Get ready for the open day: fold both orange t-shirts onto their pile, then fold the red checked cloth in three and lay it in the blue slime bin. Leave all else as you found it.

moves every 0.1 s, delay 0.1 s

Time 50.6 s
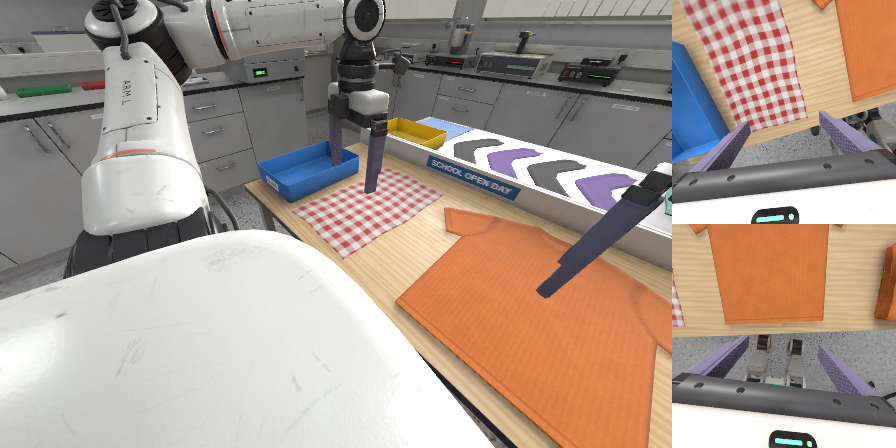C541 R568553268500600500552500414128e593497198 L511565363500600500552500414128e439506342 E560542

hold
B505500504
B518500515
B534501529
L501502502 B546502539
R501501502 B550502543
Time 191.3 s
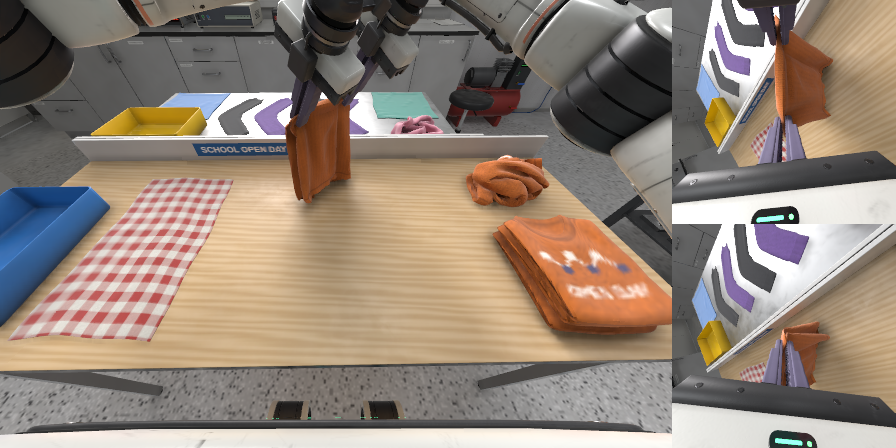C548 R506550392457582537563557446007e564516301 L482550365464582545568556453007e443503295 E500549

L500500500
hold
hold
hold
R500499501 L500499499
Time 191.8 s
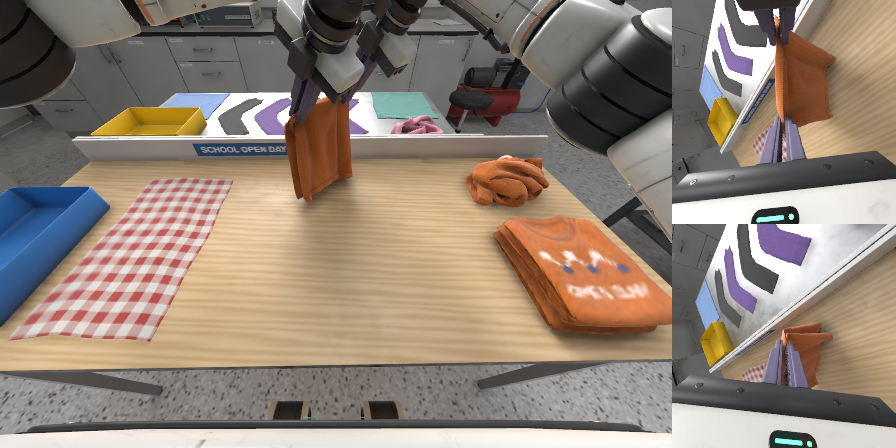C548 R505550393457582538562557447007e564516301 L482549366463581546567557453007e443503295 E500549

hold
R500499501
hold
hold
hold
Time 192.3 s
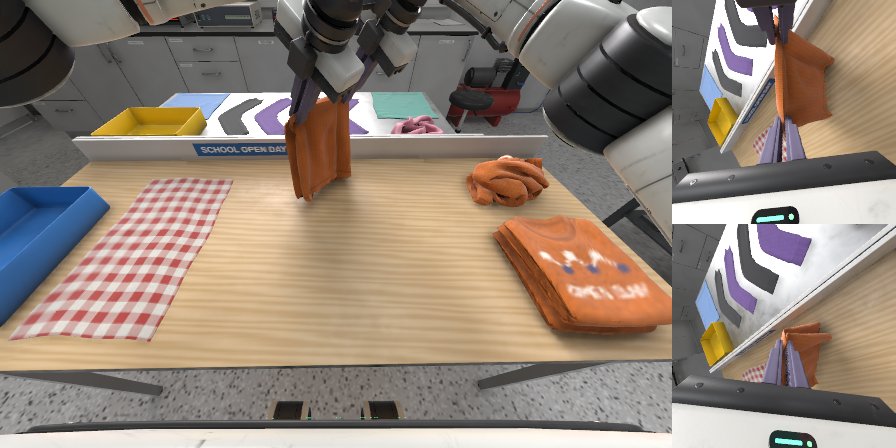C548 R505550393456582537562557447007e563515301 L482549365463581546567557453007e443503295 E500549

hold
hold
R500499500 L499499500
R500494500e497493500 L499494500e499494500
R500487500e497486500 L500487499e500487500
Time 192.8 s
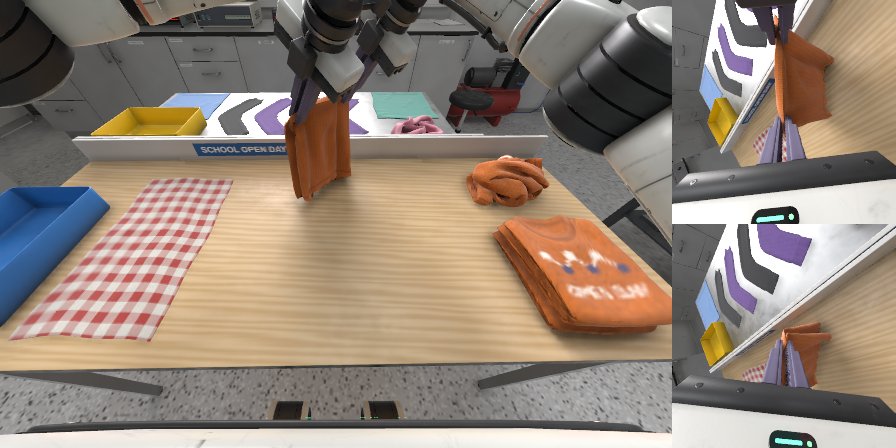C548 R505550393457582537562557447007e563515301 L482549365463581546567557453007e443503295 E500549

R500480500e496481500 L500480499e501482500
R500477500e495479499 L500477499e501480499
R501480501e497482500 L500480500e501482500
R501482501e499483500 L500483500e500483501
R500484501e500483501 L500484500e500483501
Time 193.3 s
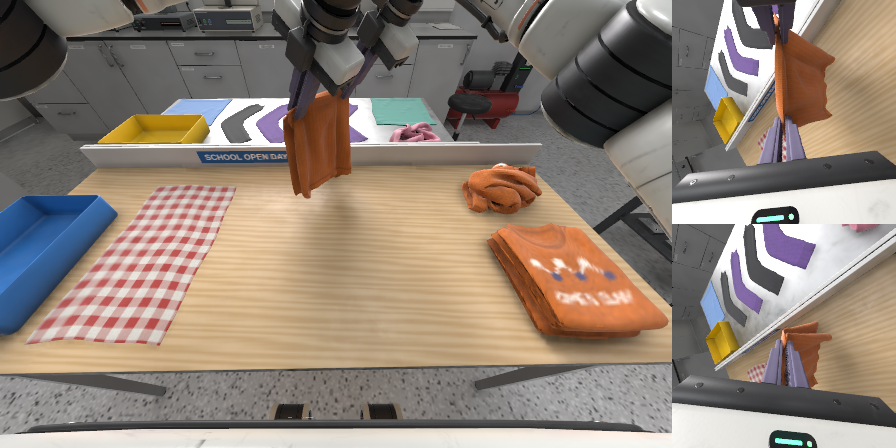C548 R505547393457582537562557447007e561514301 L482547365463581546567557453007e444502295 E500549

R500483500e500482500 L500483500e500482500
R500483500e500483500 L500483500e500483500
R500483500e500484501 L500484500e500483501
R500484500e500484501 L500484499e500483501
R500484500e500483500 L500483499e500483500
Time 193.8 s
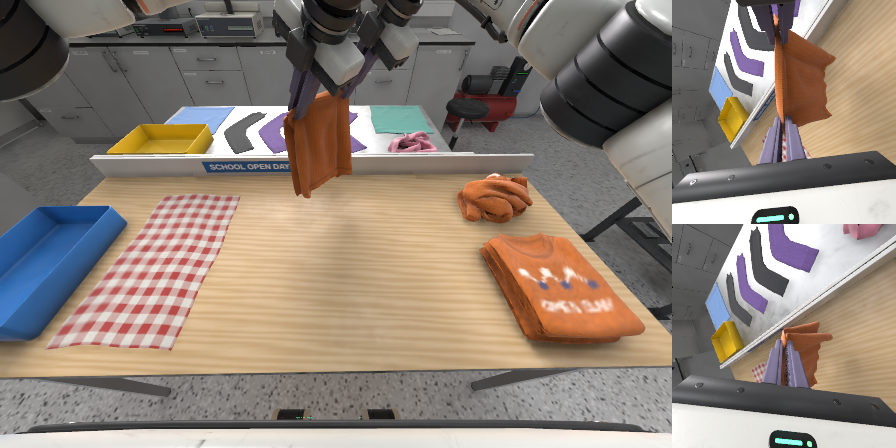C548 R505547393457582537562557447007e561514301 L482547365463581546567557453007e444502295 E500549

R501485500e501485500 L500485500e500484501
R501485501e501485501 L500486500e499485501
R500485501e501484501 L500485500e499484501
R500487500e503485501 L500487500e499484501
R500493500e504491501 L500493500e499489501
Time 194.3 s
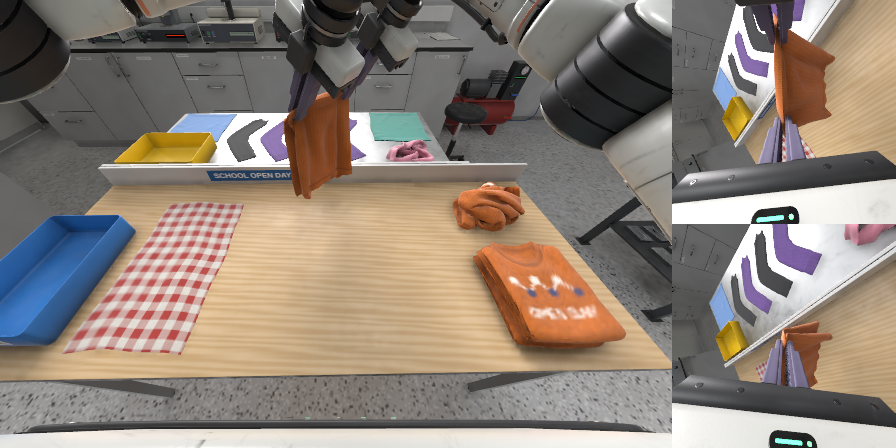C548 R505548393457582537562557447007e561514301 L482547365463581546567557453007e444502295 E500549

Re503497501 Le499496501
L499500500
hold
hold
hold
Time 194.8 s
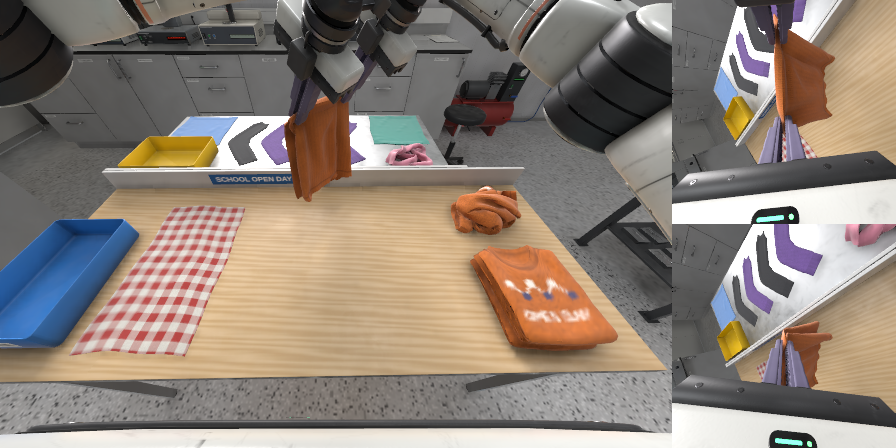C548 R505550393457582537562557447007e563515301 L482549365463581546567557453007e443503295 E500549

hold
hold
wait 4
B500500495
B500500486
B500500475
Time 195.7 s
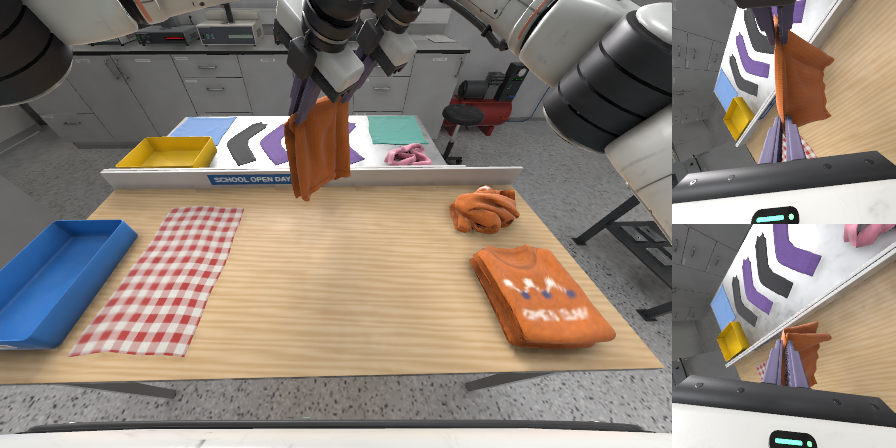C548 R505549393457582537562557447007e562515301 L482549365463581546568557453007e443503295 E500549

R502500500 L502500500 B500500465
R503500500 B500500456
B500500448
B500500440
B500500434
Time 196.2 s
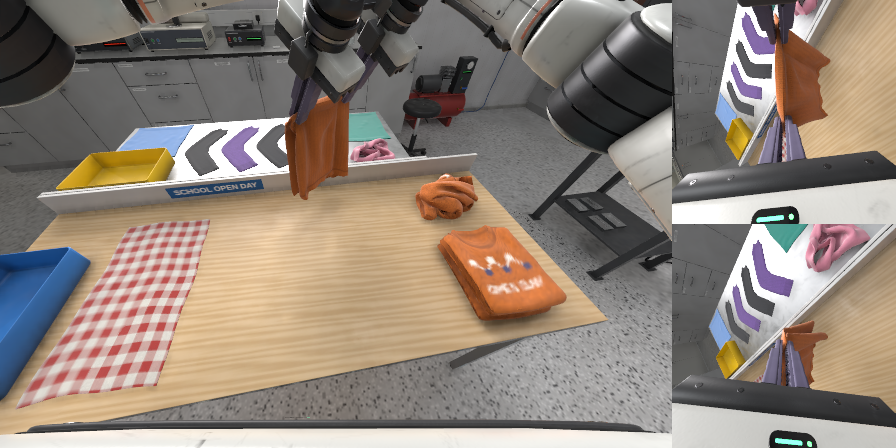C548 R506550393456582538562557447007e561515302 L482549365463581546568557453007e442503294 E500549

R501499500 L501499499 B500500429
B500500425
R501499500 L501499500 B500500423
B500500423
B500500423
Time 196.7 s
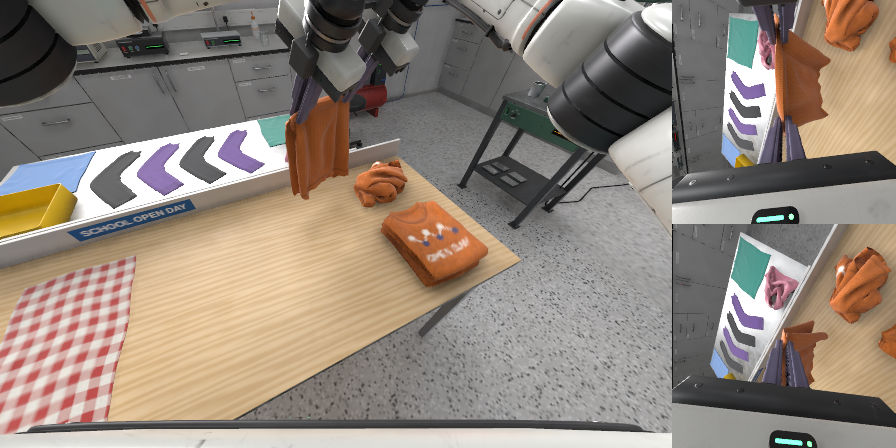C548 R506549393456582538562558447007e561515303 L483549365463581546568557453007e442503293 E500549

B500500426
B500500430
B500500435
B500500441
L499500499 B500500449
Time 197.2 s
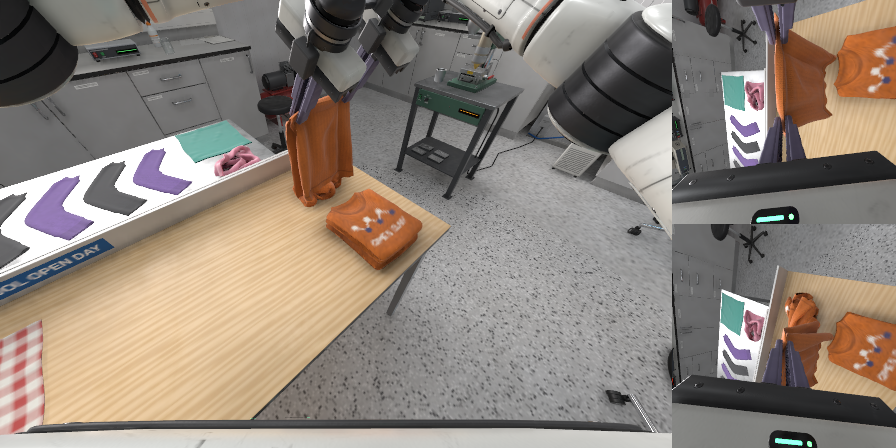C548 R506549393456582538562558447007e561515302 L483549365463581546567557453007e442503294 E500549

R499500500 B500500457
B500500467
R499500500 L498500500 B500500477
R499500500 B500500487
R498500500 L498500500
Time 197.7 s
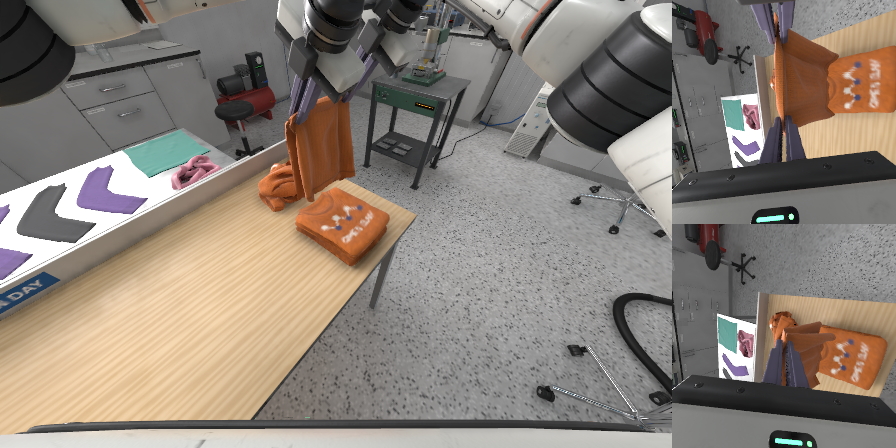C548 R506549393456582537562558447007e563515301 L482549365463581546567557453007e443503295 E500549

hold
hold
hold
hold
R500500500
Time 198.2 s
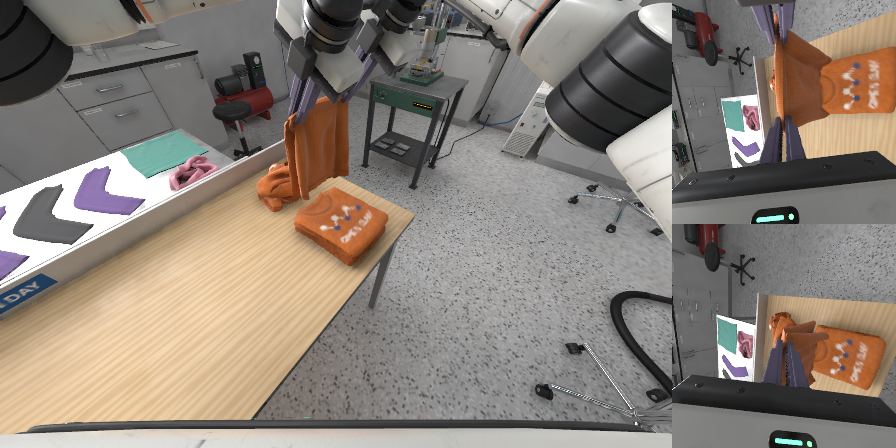C548 R505549393456582538562557447007e563515301 L482549365463581546567557453007e443503295 E500549

hold
hold
hold
hold
hold
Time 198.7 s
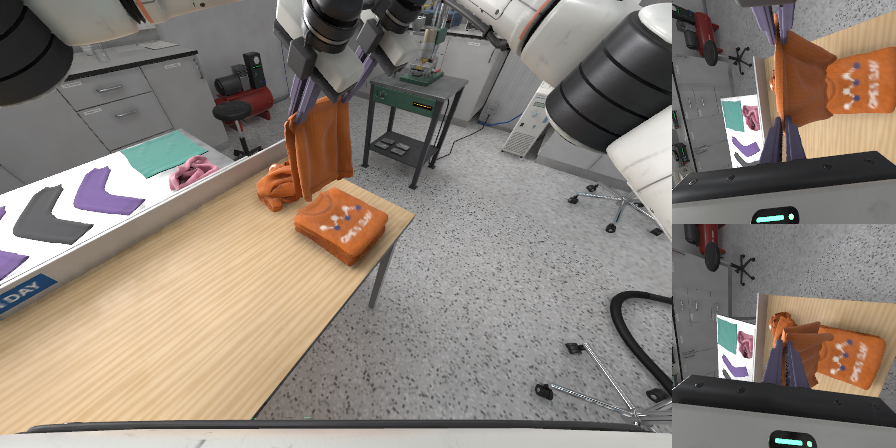C548 R505549393456582538562557447007e563515301 L482549365463581546567557453007e443503295 E500549

hold
hold
hold
hold
hold
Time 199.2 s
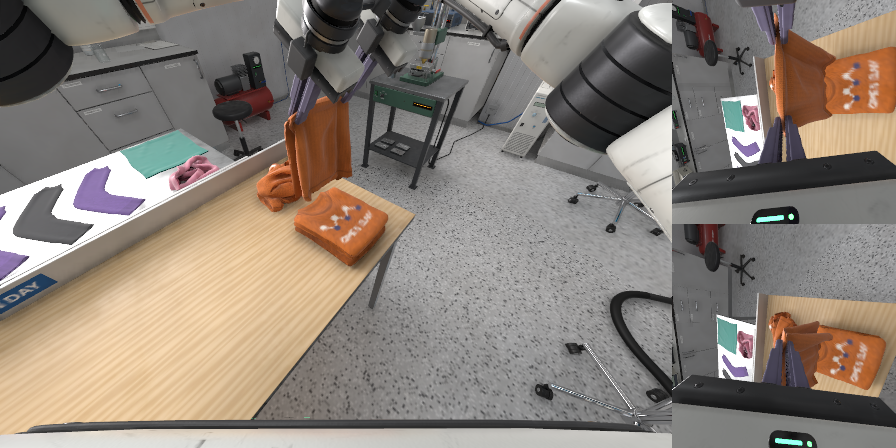C548 R505549393456582537562557447007e563515301 L482549365463581546567557453007e443503295 E500549

hold
hold
hold
hold
R499500501 L499500501
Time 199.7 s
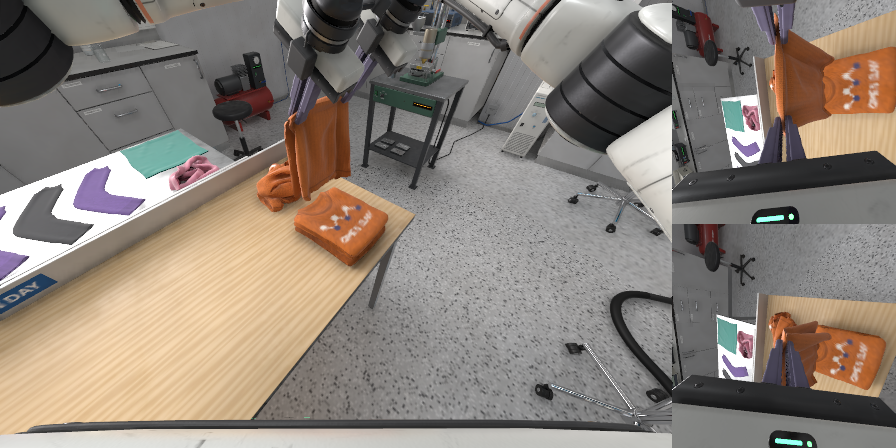C548 R505549393456582538562557447007e563515301 L482549365463581546567557453007e443503295 E500549

R494500503501500502500 L494500503501500502500
R489501506503500503500 L488501506502499503500
R485502509504500504500 L485502509503499504500
R483502511504500504500 L484503510504499504500
R482504511504500505500 L483505510504499505500
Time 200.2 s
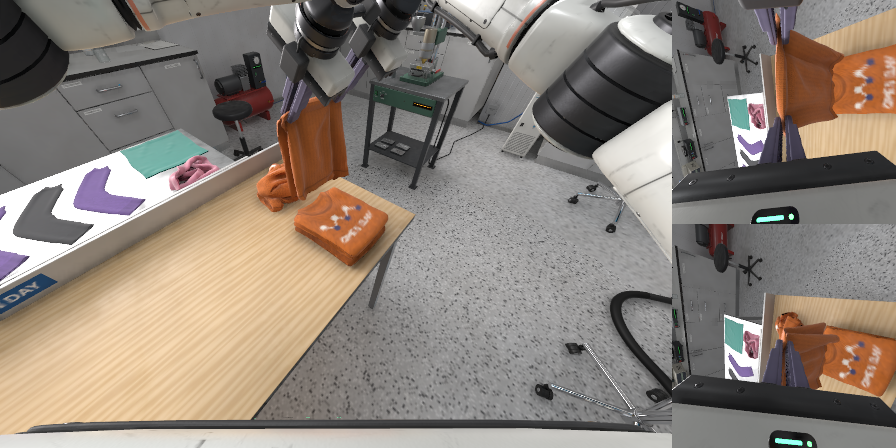C548 R500550396452578541560562450007e561516301 L477550368459577548565562456007e442504295 E500549

R481506511505500506500 L482507510504499506500
R483507512505499506500 L484509511505499506500
R484508511505499506500 L486510511506498506500
R486512511506500507500 L486512510506498506500
R488514511506500507500 L488515509505499507500
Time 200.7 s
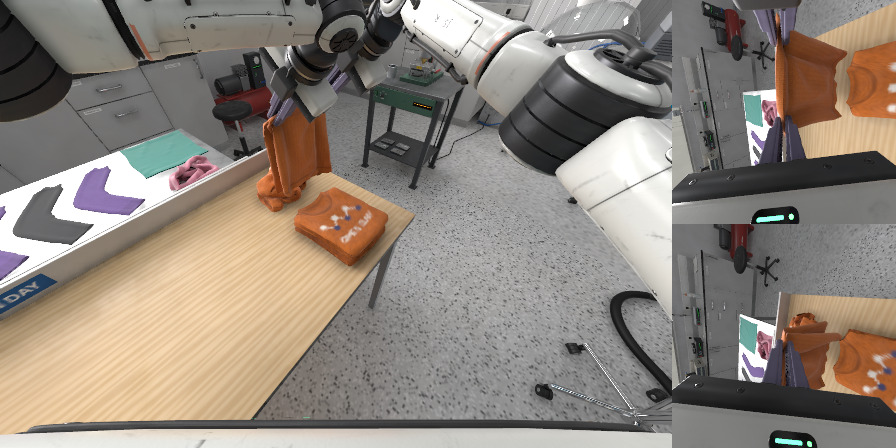C548 R490554402444569546553573456007e556522302 L468554374449568554559572465007e439506296 E500549

R490518510506500507500 L490519508505499507500
R491522508506499506500 L492522507505498506500e505510503
R495523505504499505500 L495523505504498505500e507510503
R498522502503500504500 L498521502503499503500
R499520501 L499519500
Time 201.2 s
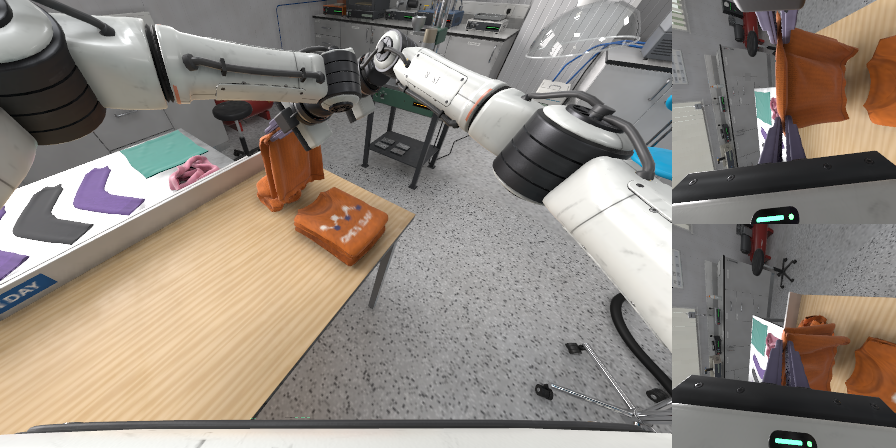C548 R485565406436558551545582464007e561533304 L463566378441557557552581473007e441512298 E500549

R500518500499500499500 L499517500499500499500
R499515500 L499515500
R500513500499500499500 L499512499
R501507500 L500507499
hold
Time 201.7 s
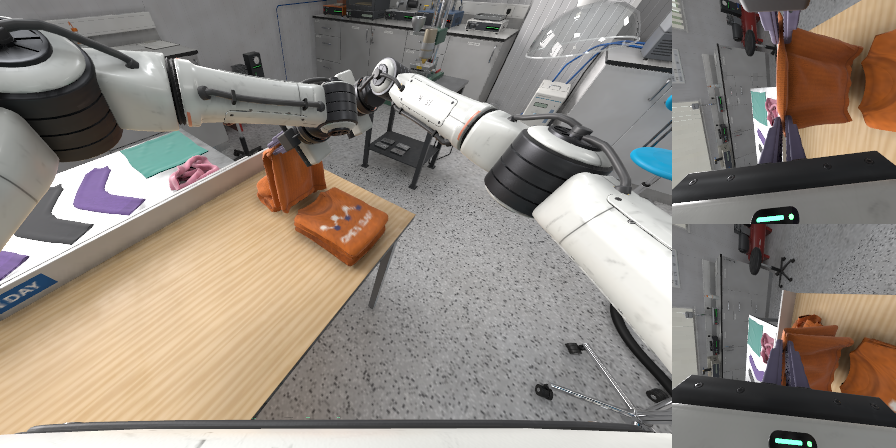C548 R485574406437558551545581463007e561538304 L463574378442558557552581472007e441517300 E500549

L500500500
hold
hold
hold
hold
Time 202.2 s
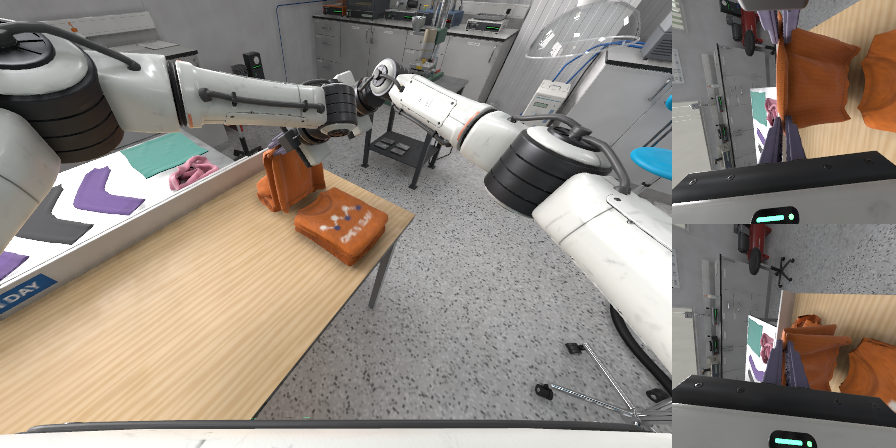C548 R485574406437559551545581463007e561538304 L463574378442558557552580472007e441517300 E500549

hold
hold
hold
hold
R504500497499500499500 L504500496499501499500
R509500493 L509500493499501498500
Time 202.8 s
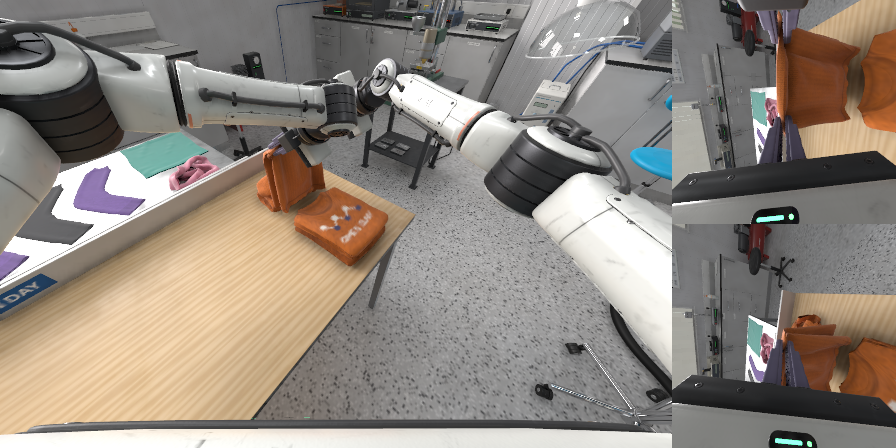C548 R485574406437558551545581463007e561538304 L463574378442558557552580472007e441517300 E500549

R512500491499500498500 L511500490499500498500
R514502489498500498500 L513501489498500498500
R515503487497500498500 L514503488497500498500
R516503487497499497500 L516504486497501498500
R517504486497499497500 L518504485498501497500e506497499
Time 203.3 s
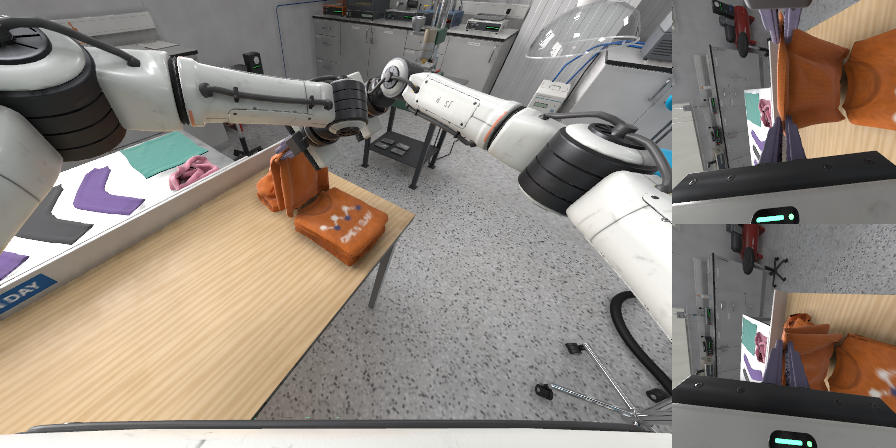C548 R492575400439562549548578461007e573537303 L469575373445562556556577469007e442517300 E500549

R517505485497500497500 L517504486498500497500
R518505485497500497500 L517505485497500497500
R518506485497500496500 L518507485497501496500
R517508486497500496500 L518508485497501496500
R517509486497500497500 L516509486497500497500
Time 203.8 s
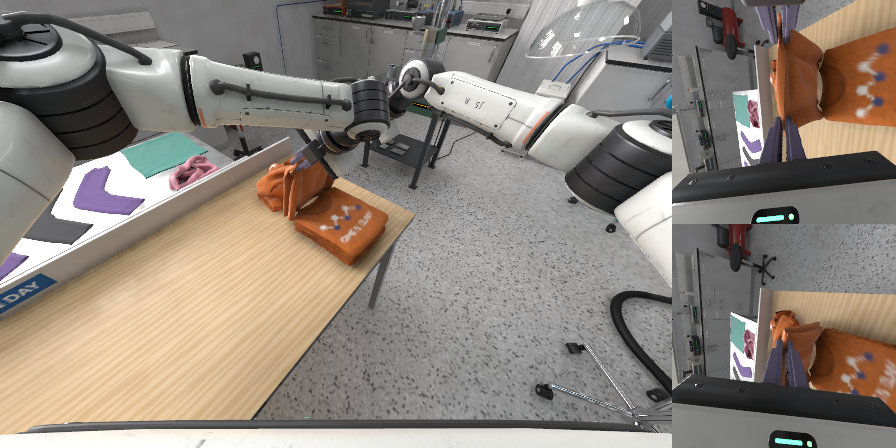C548 R502578392443569546553573457007e584535301 L479578365450568553560572465007e445517300 E500549

R517510487497500497500 L515510487497500497500
R515510488497500497500 L515510488497501497500
R513510489497500497500 L514509488497501497500
R512510490497500497500 L512509490497501497500
R510509492498500497500 L510509492
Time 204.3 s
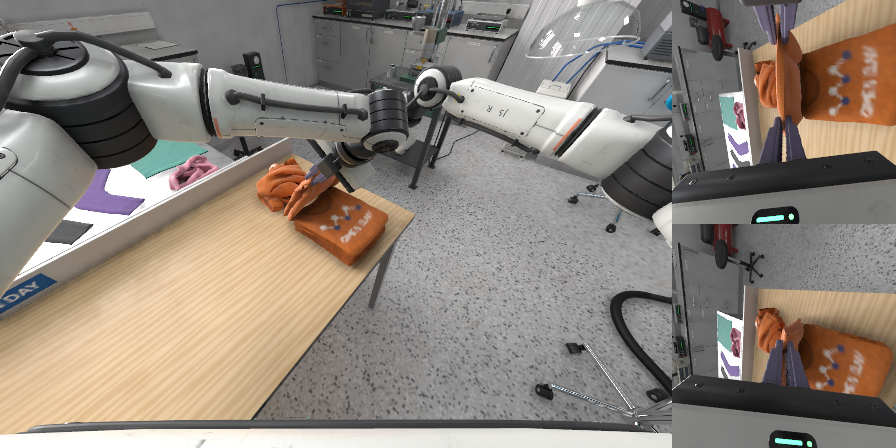C548 R510583386448574542557567453007e593535298 L488583358455574550564566460007e448519300 E500549

R508507493498500498500 L508507493498500498500
R505504496 L504504495
hold
L500500500
hold
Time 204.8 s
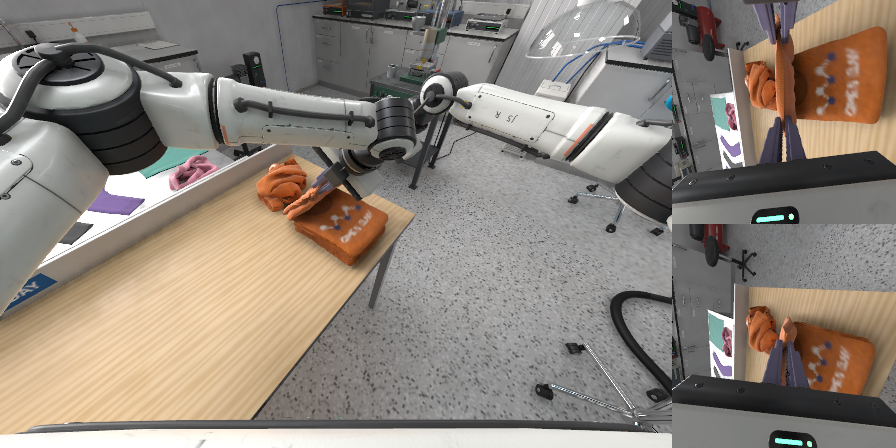C548 R514586383450577540559564451007e595535297 L491586355457576548565563458007e449521300 E500549

hold
R504502497500500499500 L504503497
R508505494 L508506494500500499500e506501500
R511507493499500499500 L510507492499500499500e507499499
R512509492 L511508492e508502499
R512511491499500498500 L512510491499501499500
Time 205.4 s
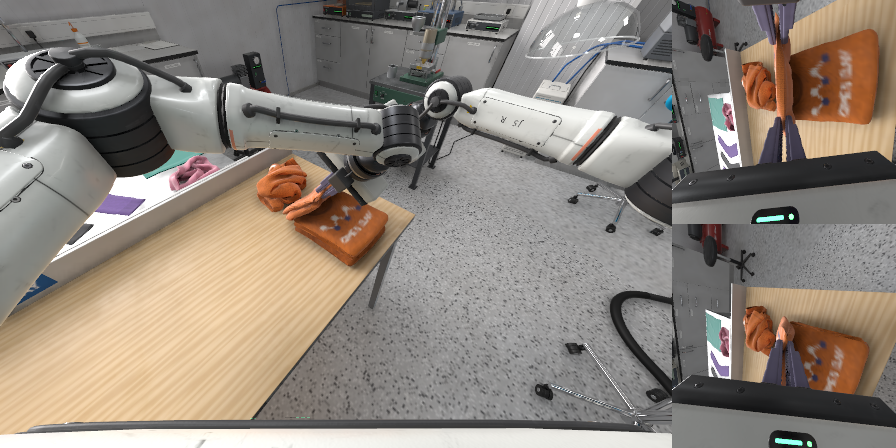C548 R517588381451577540560563451007e598535296 L494588353458577548566562458007e452521300 E500549

R513512490499500498500 L514512490
R514513489498499498500 L514513490499500498500
R515514489498499498500 L514515489498500498500
R514516489498500498500 L514516489
R514517490 L514516489499500499500
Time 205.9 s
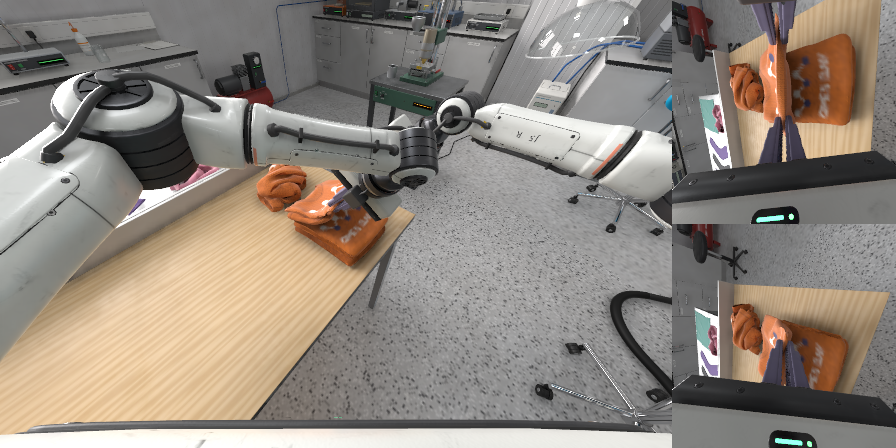C548 R524595375453580538563560451007e605537292 L502595347460579547567560456007e457526300 E500549

R513517490499500499500 L513517490499500498500
R512518490499500498500e509502493 L512518490499501498500
R511518491e507502495 L511519490499501499500
R510518492499500499500e508504493 L511518491499500499500
R511518492 L510518492499500499500
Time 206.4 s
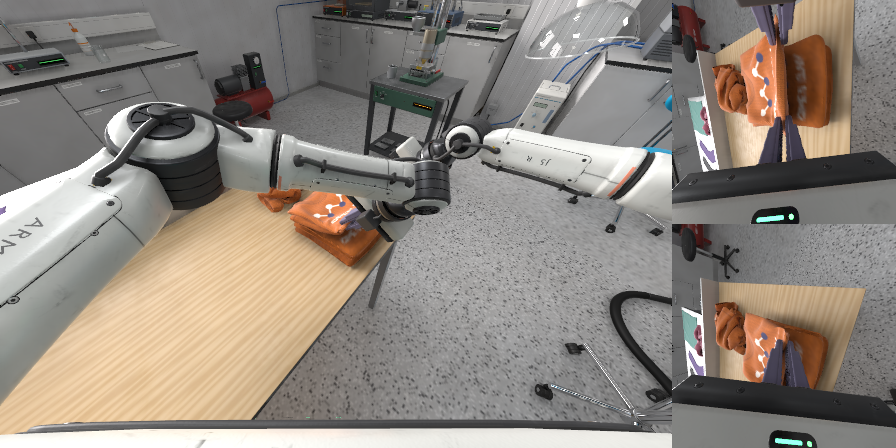C548 R531605370455581537564558449007e610540288 L509605342462580546568558455007e463532300 E500549

R509517493499500499500 L508517493499500499500
R508517494 L507517493
R507515495499500499500 L507515494499501499500
R506514495 L506513495499501499500
R504511497 L504511497
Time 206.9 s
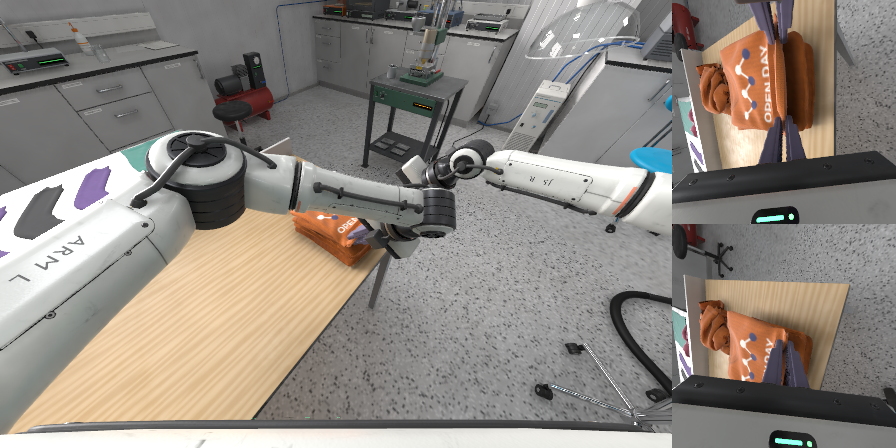C548 R536615366456583535565556449007e613543286 L514615338463582545569556454007e467538298 E500549

R502506498 L502507498
hold
R501501500
hold
hold
hold
